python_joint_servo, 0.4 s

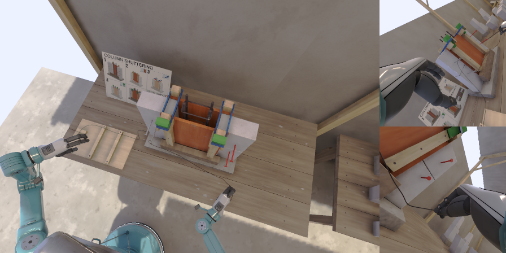R joints 72 83 -84 124 143 76 -69, 595 -461 135, 74 -43 -51, 50 -15 85, 0, tips 14 48 124, 25 45 124, 3 44 124. L joints 76 45 0 122 78 -87 2, 556 236 363, 50 -28 -82, -57 61 -56, 66, tips 15 -6 125, 21 -87 126, 4 -87 126. Torso joints 96. Base. Camera 460 -260 1203, 35 8 -93, 29 -96 2
right.servo_j([1.252, 1.447, -1.468, 2.164, 2.501, 1.324, -1.213])
right.gripper.move(0.000)
right.move_thumb(0.014, 0.048, 0.124)
right.move_index(0.025, 0.045, 0.124)
right.move_middle(0.003, 0.044, 0.124)
left.servo_j([1.323, 0.777, 0.001, 2.132, 1.356, -1.516, 0.037])
left.gripper.move(0.066)
left.move_thumb(0.015, -0.006, 0.125)
left.move_index(0.021, -0.087, 0.126)
left.move_middle(0.004, -0.087, 0.126)
torso.move(0.096)
base.move(0.000, 0.000, 0.000)

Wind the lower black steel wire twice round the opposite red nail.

right.servo_j([1.314, 1.556, -1.375, 2.096, 2.412, 1.061, -1.106])
right.move_thumb(0.017, 0.069, 0.116)
right.move_index(0.019, 0.036, 0.119)
right.move_middle(0.005, 0.040, 0.122)
left.servo_j([1.324, 0.776, 0.000, 2.132, 1.355, -1.516, 0.037])
left.move_thumb(0.015, -0.005, 0.125)
left.move_middle(0.005, -0.087, 0.126)
